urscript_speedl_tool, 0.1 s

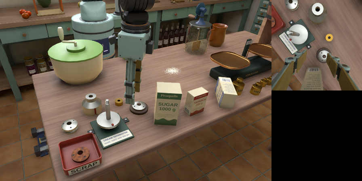R 0 445 626, -2 100 -1, 24 1 97, 74. Camera 555, 1 57 82, 100 -2 0

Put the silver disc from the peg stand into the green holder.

speedl(in_tool([-0.042, 0.097, 0.123, -0.03, -0.01, -0.06]), a=5)
rq_move(148)
